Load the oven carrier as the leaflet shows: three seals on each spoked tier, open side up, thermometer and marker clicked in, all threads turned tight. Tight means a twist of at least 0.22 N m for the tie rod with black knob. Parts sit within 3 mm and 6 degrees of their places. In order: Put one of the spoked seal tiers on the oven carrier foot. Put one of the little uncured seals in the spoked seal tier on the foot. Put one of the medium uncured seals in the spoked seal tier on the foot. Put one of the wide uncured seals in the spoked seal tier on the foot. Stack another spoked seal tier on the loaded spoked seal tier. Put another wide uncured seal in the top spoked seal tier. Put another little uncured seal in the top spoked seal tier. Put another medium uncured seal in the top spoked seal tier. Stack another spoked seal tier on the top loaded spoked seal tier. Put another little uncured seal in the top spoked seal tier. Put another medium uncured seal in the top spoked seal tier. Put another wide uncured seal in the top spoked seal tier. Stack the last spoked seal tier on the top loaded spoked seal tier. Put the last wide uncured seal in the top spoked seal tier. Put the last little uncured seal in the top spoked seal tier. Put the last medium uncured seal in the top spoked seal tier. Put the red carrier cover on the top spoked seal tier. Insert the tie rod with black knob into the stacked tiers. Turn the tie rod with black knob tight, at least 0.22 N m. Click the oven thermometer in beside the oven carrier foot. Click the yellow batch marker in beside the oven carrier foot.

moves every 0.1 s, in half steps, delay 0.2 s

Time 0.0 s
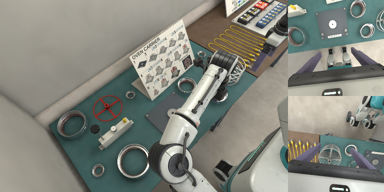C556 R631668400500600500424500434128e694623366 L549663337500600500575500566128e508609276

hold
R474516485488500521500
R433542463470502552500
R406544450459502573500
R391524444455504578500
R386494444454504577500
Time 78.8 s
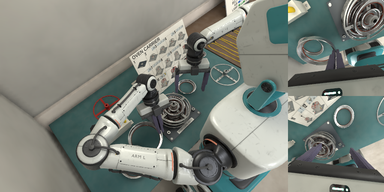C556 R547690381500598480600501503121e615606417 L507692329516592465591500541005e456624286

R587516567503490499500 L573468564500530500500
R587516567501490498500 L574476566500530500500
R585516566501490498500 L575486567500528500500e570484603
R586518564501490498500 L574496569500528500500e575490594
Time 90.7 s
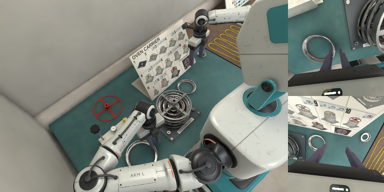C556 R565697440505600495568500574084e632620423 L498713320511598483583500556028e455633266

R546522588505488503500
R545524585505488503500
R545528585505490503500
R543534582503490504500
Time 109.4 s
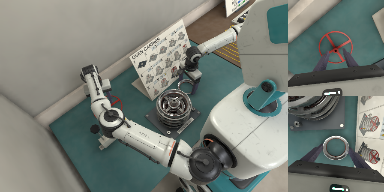C556 R549723410500600500448499585108e620633425 L429713381500600500596500528058e463638315

R483408468500516500500
R481406463500520500500
R478408461500522500500
R476408460500522500500
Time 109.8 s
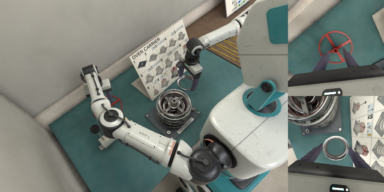C556 R547706405500600500456500590108e619625423 L429713381500600500596500528058e463638315

R474410455498522499500
R473414452498522499500e466448475
R470420446500522500500e460446469
R466428437500522500500e455452465
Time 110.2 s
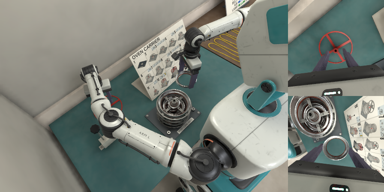C556 R542686396500600500472500596108e614615420 L429713381500600500596500528058e463638315

R459448428500522500500
R454476421500522500500
R453508418500520500500
R456534420499518502500
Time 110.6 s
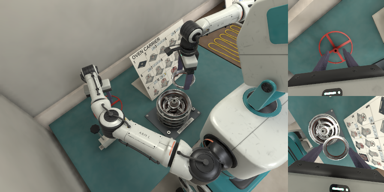C556 R535671383500600500489500599108e604604412 L429713381500600500596500528058e463638315

R466552437499516502500
R479560462499510502500
R489556483
R497544494499502502500
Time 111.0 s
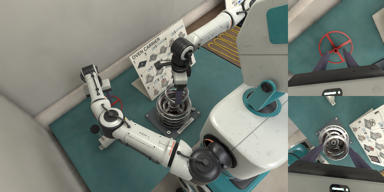C556 R525677366500600501503499600108e590604404 L429713381500600500596500528058e463638315

R501530498
R500512500500500500500
hold
hold
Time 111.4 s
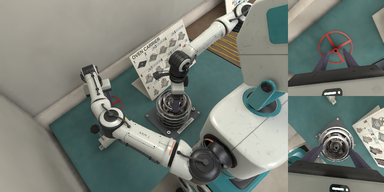C556 R524687364500600500506500600108e587608404 L429713381500600500596500528058e463638315

hold
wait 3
R499504502 L500514500
R499508502 L498528499502500501500
R499516502 L498534499
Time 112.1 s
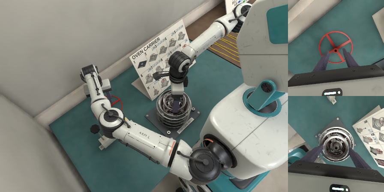C556 R524687364500600500505500600108e586608404 L429713381500600500596500528058e463638315

R500520500 L498532499
R501520498 L500526500e502508505
R500514500e498502499 L502520501e505502507
R500510500e498498499
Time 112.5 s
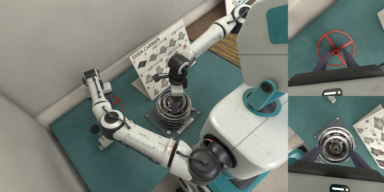C556 R524691364500600500505500600108e586610405 L429720381500600500596500528058e463641314

R500508500 L500502500
hold
hold
hold
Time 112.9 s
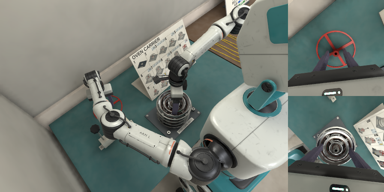C556 R524693364500600500505500600108e585610405 L429722381500600501596500528058e464641315

R500502500498500499510 L500500500500500500460
R500502500498500499507 L500500500500500500460
L500500500500500500460
hold
hold
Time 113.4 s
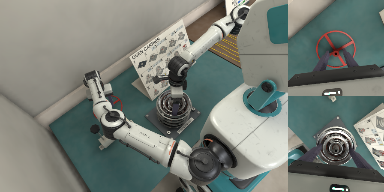C556 R524693364500600500505500600116e585610405 L429722381500600501596500528058e464641315

hold
hold
L500500500500500500460
L500500500500500500474
hold
